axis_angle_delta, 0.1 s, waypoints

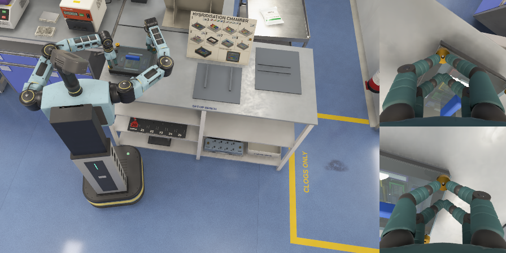R 543 -399 87, 0 0 -100, 3 -100 0, 7, tips 19 -11 131, 19 13 130, -19 6 130, -19 -4 130. L 449 -132 88, -1 0 -100, 97 24 0, 7, tips 19 11 132, 19 -11 132, -19 -5 130, -19 4 130. Base. Camera -905 -412 1660, 48 -8 -88, -12 -99 3

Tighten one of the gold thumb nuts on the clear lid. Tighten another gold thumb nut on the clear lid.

right position: 1.0 1.6 -0.1; rotation: 0.00 0.00 -1.00 62.6; gripper: 0.0; thumb: -0.1 2.4 -1.5; index: 0.0 -3.5 -2.2; middle: 0.0 -3.2 -2.4; ring: 0.0 3.2 -2.5
left position: -1.8 0.5 -0.2; rotation: -0.01 0.00 -1.00 63.0; gripper: 0.0; thumb: -0.1 -2.7 -1.6; index: 0.0 3.8 -2.6; middle: 0.0 3.1 -2.3; ring: 0.0 -3.1 -2.4
base: 0.0 0.0 0.0
